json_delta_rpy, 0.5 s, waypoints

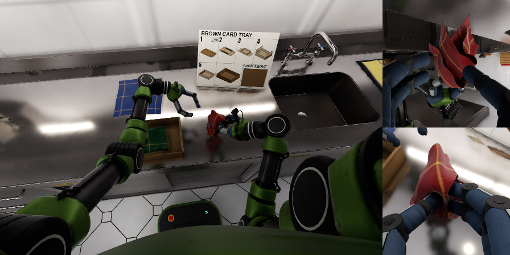R 449 -206 181, 71 23 -67, 42 -89 14, 1, tips 0 -11 145, 12 8 146, -12 6 146. L 552 -89 150, -64 -64 -42, 66 -75 13, 38, tips 0 28 145, 12 -27 147, -12 -27 147. Base. Camera 99 -10 813, 48 -7 -88, -15 -99 0

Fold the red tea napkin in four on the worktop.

{"right": {"position": {"x": -0.2, "y": 0.0, "z": 0.1}, "grip": 0.00, "thumb": {"thumb_x": 0.0, "thumb_y": 9.8, "thumb_z": -4.1}, "index": {"index_x": 0.0, "index_y": -6.4, "index_z": -3.4}, "middle": {"middle_x": 0.0, "middle_y": -6.6, "middle_z": -2.8}}, "left": {"position": {"x": -40.1, "y": -0.4, "z": -11.0}, "rotation": {"roll": -1.3, "pitch": -0.2, "yaw": 0.4}, "grip": 0.21, "thumb": {"thumb_x": 0.0, "thumb_y": -5.7, "thumb_z": 0.0}, "index": {"index_x": 0.0, "index_y": 5.6, "index_z": 0.0}, "middle": {"middle_x": 0.0, "middle_y": 5.6, "middle_z": 0.0}}, "base": {"forward": 0.0, "left": 0.1, "turn_left": 0.0}}
